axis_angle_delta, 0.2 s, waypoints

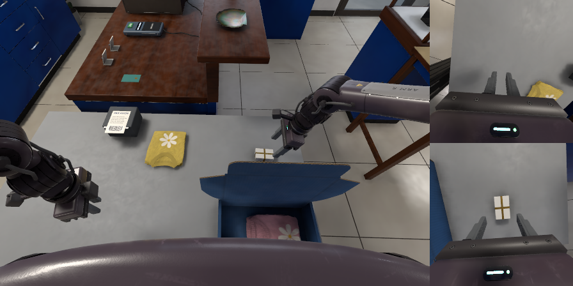R 513 -223 98, 2 30 -95, 100 -9 0, 68. L 277 324 173, 0 0 -100, 97 23 0, 20. Base. Head 0 57. Camera 126 1 723, 54 0 -84, 0 -100 0

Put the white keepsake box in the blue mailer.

right position: 0.0 -0.1 -0.5; rotation: -0.22 -0.95 -0.22 0.2
left position: 0.0 0.0 0.0
base: 0.0 0.0 0.0
